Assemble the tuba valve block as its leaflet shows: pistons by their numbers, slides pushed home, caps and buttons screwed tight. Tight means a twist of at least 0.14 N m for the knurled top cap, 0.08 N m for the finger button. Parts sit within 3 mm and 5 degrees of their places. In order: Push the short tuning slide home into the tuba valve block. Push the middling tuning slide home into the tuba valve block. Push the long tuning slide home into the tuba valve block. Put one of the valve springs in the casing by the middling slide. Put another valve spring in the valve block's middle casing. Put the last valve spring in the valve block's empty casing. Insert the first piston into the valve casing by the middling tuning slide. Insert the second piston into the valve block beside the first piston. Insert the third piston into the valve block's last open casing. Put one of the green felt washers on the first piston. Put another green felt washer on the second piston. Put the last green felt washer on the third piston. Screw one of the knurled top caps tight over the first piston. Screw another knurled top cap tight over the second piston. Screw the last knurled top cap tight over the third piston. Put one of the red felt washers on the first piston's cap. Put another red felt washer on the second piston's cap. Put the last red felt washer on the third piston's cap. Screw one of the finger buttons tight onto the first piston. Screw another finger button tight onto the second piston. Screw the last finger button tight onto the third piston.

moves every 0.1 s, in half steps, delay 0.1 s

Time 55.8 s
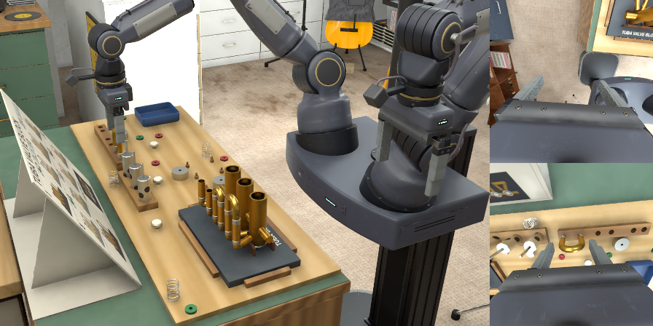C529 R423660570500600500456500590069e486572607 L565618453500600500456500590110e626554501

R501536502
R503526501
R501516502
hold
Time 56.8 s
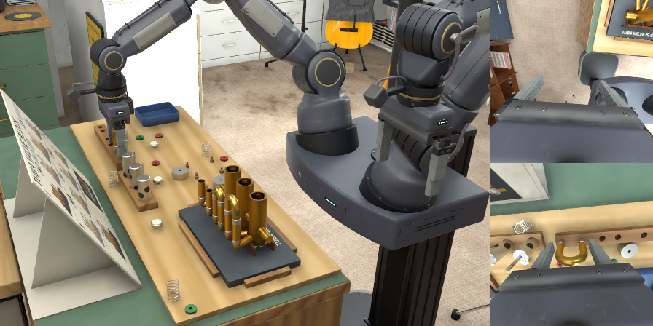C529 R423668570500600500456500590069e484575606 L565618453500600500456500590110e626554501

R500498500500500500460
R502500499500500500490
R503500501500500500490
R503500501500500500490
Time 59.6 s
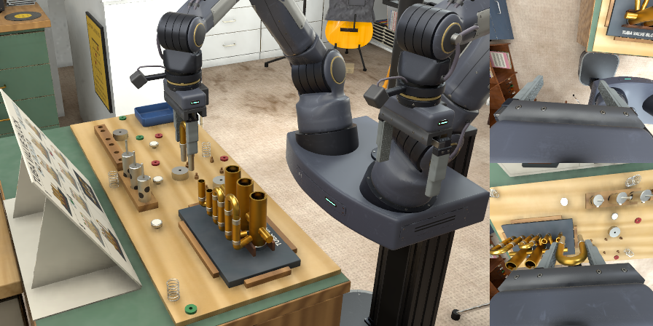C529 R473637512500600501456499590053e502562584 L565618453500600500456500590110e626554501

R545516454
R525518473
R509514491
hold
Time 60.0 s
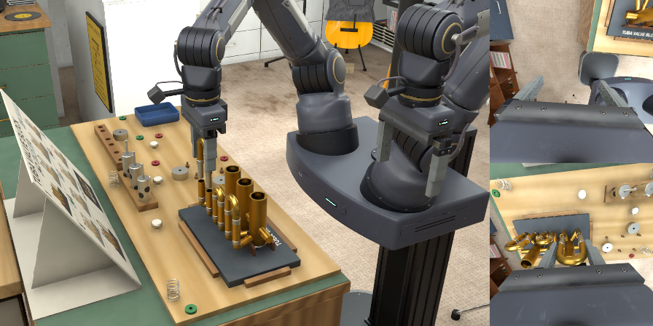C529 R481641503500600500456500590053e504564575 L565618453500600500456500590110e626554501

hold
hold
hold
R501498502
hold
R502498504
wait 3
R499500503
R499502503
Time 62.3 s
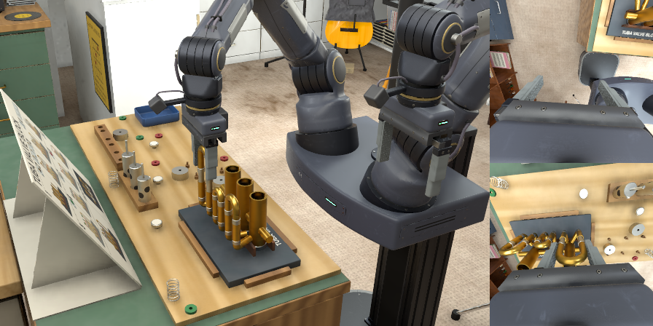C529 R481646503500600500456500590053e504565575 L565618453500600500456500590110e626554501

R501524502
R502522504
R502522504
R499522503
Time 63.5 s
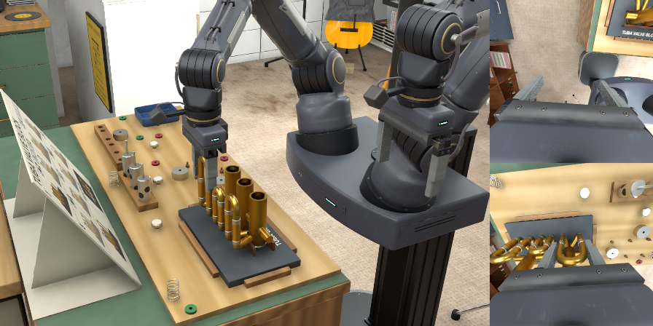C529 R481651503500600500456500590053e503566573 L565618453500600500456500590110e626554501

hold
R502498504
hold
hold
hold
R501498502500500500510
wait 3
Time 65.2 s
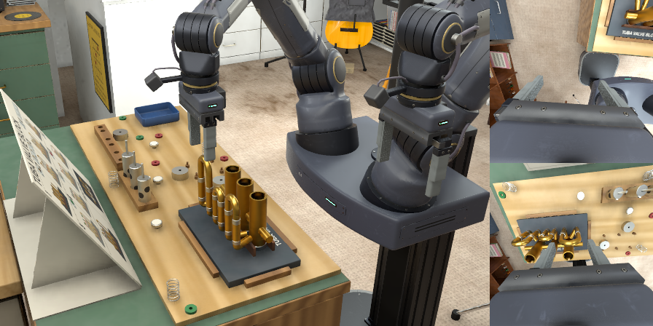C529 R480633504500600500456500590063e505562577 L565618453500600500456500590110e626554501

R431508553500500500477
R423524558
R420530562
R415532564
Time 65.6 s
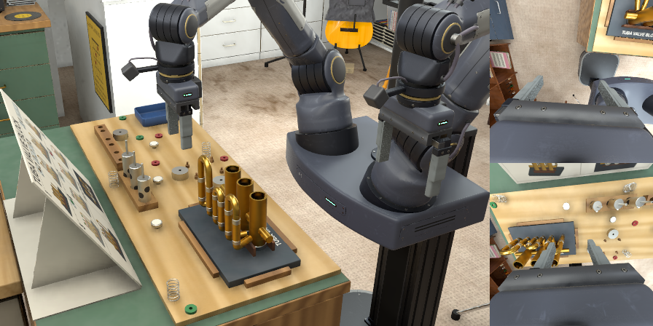C529 R466633513500600500456500590063e501563582 L565618453500600500456500590110e626554501

R418532561
R418534561
R419534563
R419534563
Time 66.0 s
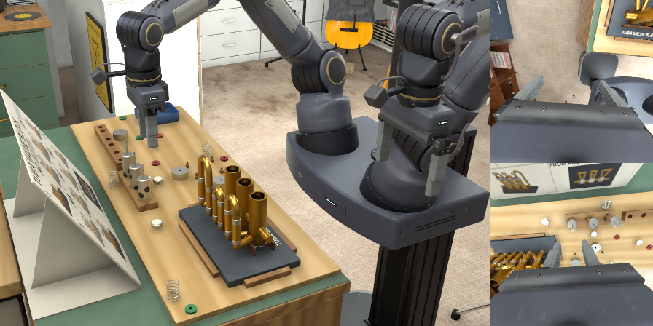C529 R449641526500600500456500590040e495566587 L565618453500600500456500590110e626554501

R423542558
R430556553
R443568543
R459576531
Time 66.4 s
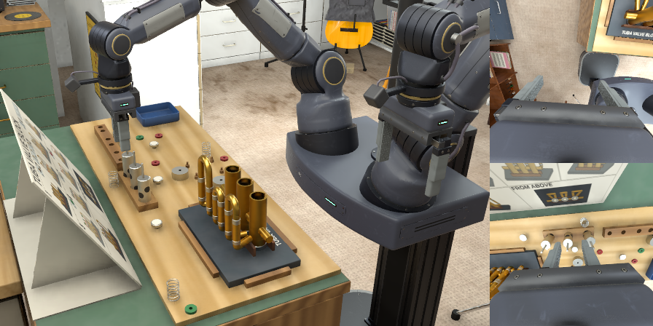C529 R432650538501600500456500590040e487573590 L565618453500600500456500590110e626554501

R473574523
R486556513
R494530507
R497512503
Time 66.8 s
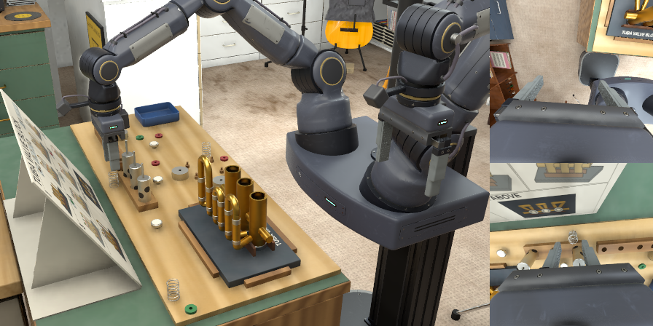C529 R425665543501600500456500590040e481579590 L565618453500600500456500590110e626554501

hold
hold
hold
R503512503e494508505
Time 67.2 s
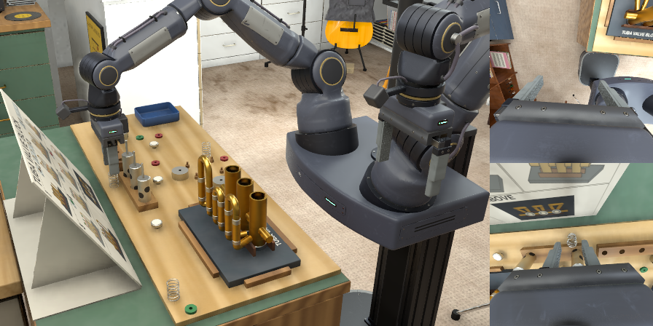C529 R425667543500600500456500590040e481580590 L565618453500600500456500590110e626554501

R502524505
R502526504
R503518501
R503510501
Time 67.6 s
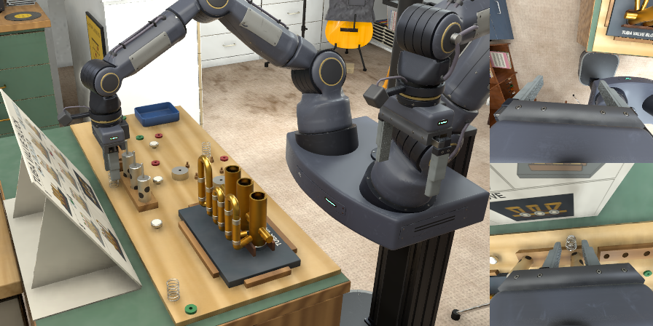C529 R425671543500600500456500590040e480582591 L565618453500600500456500590110e626554501

hold
hold
R501498502500500500479
hold
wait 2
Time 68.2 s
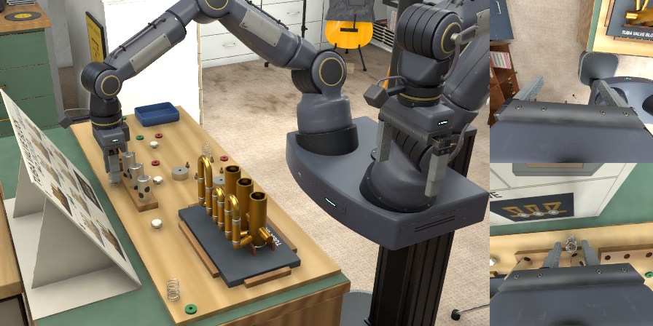C529 R425672543500600500456500590040e479582591 L565618453500600500456500590110e626554501

hold
hold
hold
hold
R503480501
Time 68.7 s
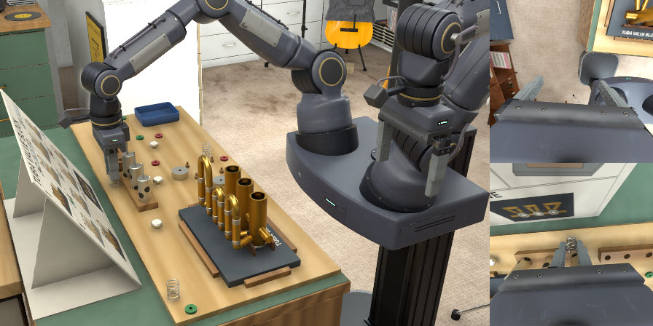C529 R425672543500600500456500590021e479582591 L565618453500600500456500590110e626554501

R506458499
R512428492
R520410487
R530400478
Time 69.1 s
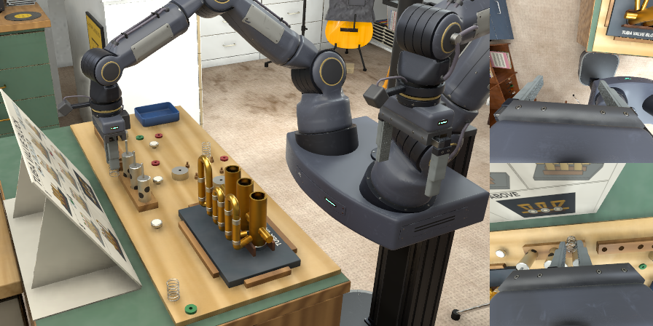C529 R426662542500600500456500590021e482579591 L565618453500600500456500590110e626554501

R539404474
R547412468
R555428462
R568446452
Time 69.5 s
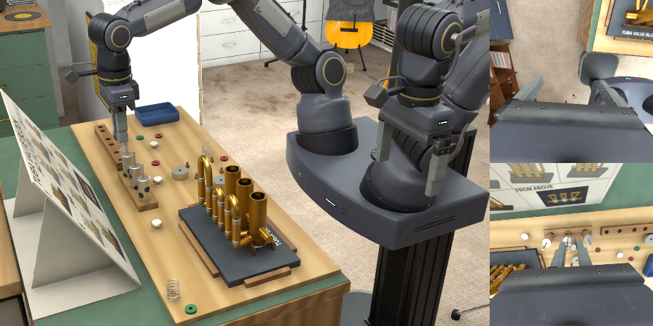C529 R435643536500600500456500590021e489571591 L565618453500600500456500590110e626554501

R579460443
R584466438
R586468437
R585468440
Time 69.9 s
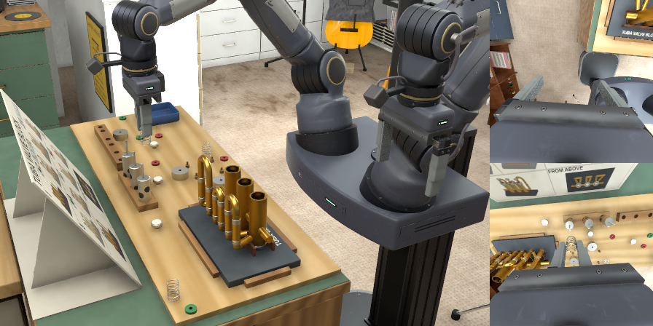C529 R451634524500600500456500590021e496566587 L565618453500600500456500590110e626554501

R585468440
R587470439
R583474441
R585484440
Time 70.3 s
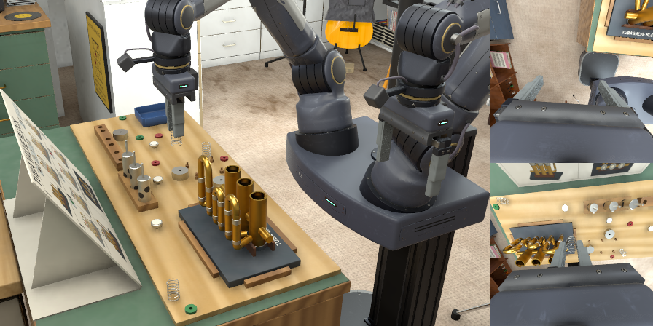C529 R469628511500600500456500590021e503563581 L565618453500600500456500590110e626554501

R588492437
R588500437
R588506437e522510455
R585520440
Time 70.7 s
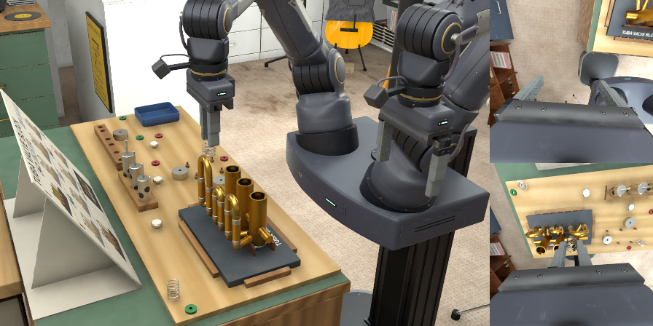C529 R487627497500600500456500590021e509562573 L565618453500600500456500590110e626554501

R579530443
R573536448
R562538457
R542532472
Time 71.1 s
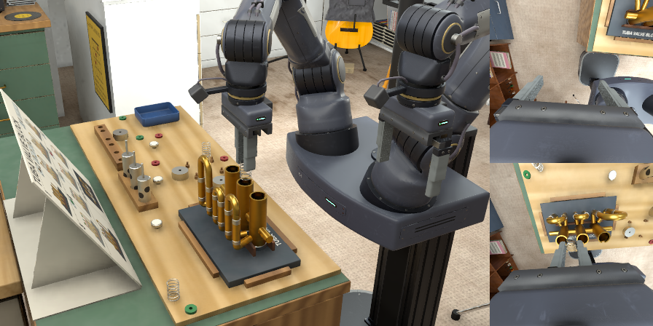C529 R503634485500600500456500590021e513566563 L565618453500600500456500590110e626554501

R524524485
R511514495
hold
hold
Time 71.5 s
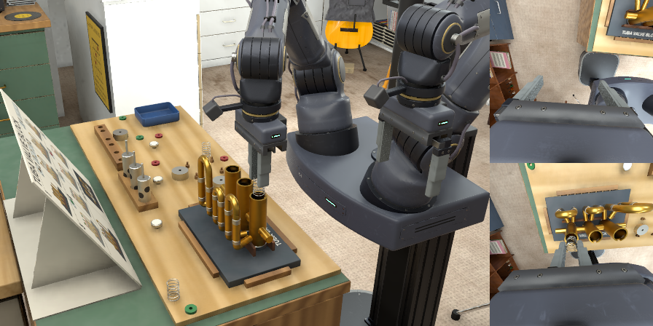C529 R507638482500600500456500590021e515568559 L565618453500600500456500590110e626554501

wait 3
R499502503
R499506503
R499508503
R502504504
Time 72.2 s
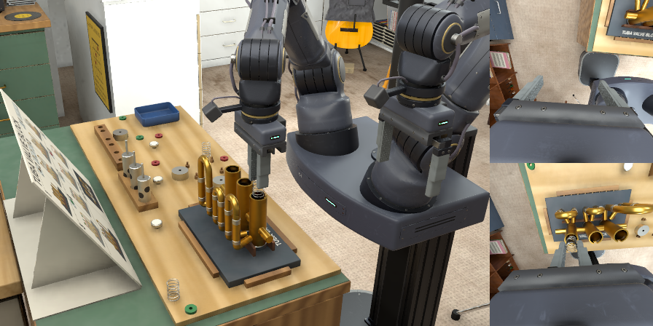C529 R507639481500600500456500590021e515568559 L565618453500600500456500590110e626554501

R502504504
hold
R501504502
R501504502
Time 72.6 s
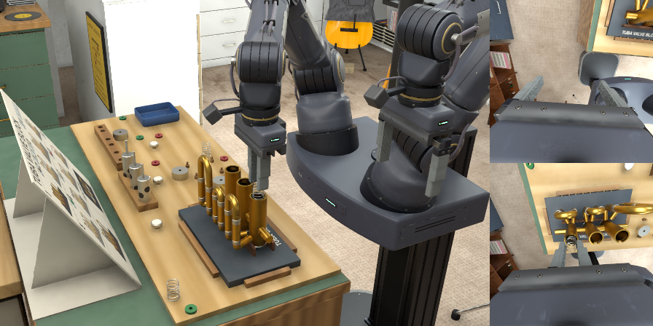C529 R507640482500600500456500590021e515568559 L565618453500600500456500590110e626554501

R502506504
R502506504
R501506502
R499508503
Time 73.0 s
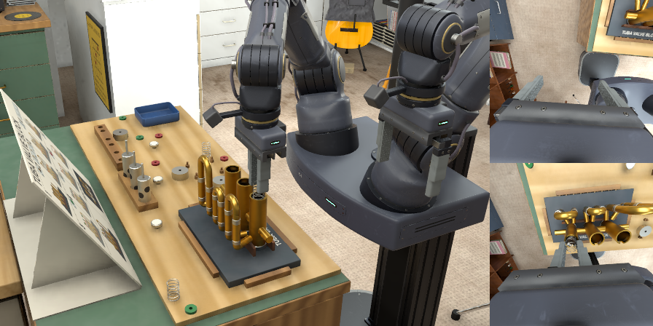C529 R507642482500600500456500590021e515568558 L565618453500600500456500590110e626554501

R500508504
R502508504
R501506502
R501506502
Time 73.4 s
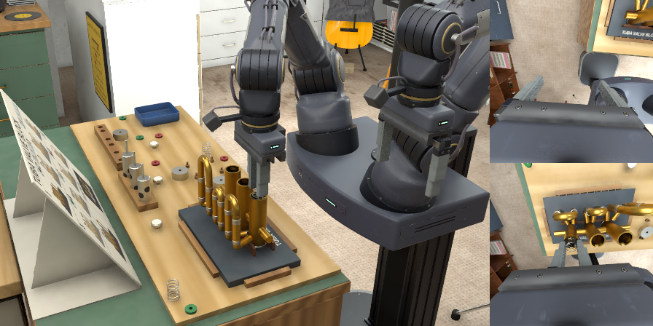C529 R507644482500600500456500590021e515568558 L565618453500600500456500590110e626554501

R501506502
R502504504
hold
hold
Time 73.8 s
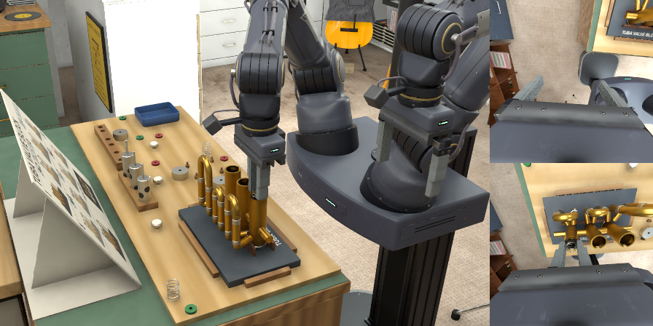C529 R507645482500600500456500590021e514569558 L565618453500600500456500590110e626554501

hold
R501498502500500500509
hold
hold
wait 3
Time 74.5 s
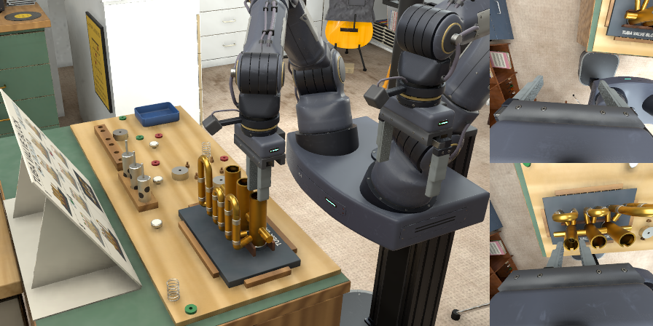C529 R507645482500600500456500590030e514569558 L565618453500600500456500590110e626554501

R500492509500498500500
R497478519500496500500
R491472539498492501500
R483480565498486501500
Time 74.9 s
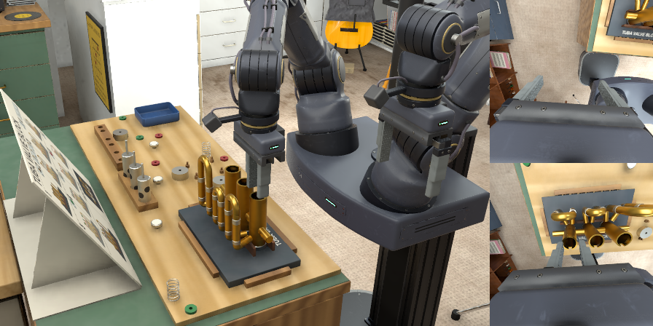C529 R507643483500600500454500589030e514568559 L565618453500600500456500590110e626554501

R474490588500480500510
R469500602500478500500
R467504607500478500500
R468508611502476499500
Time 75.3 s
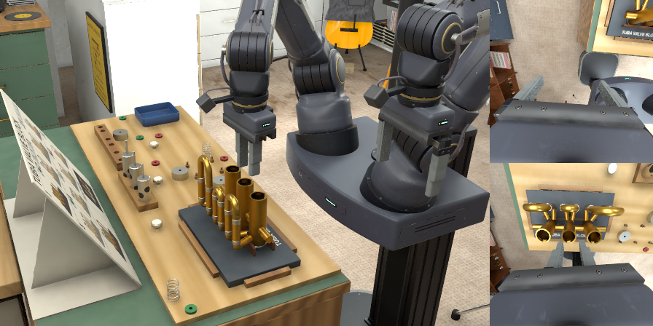C529 R502641499500600499444500583030e511560574 L565618453500600500456500590110e626554501

R468512611502476499500
R469518606500476500500
R468524609500476500500
R469530608500476500500
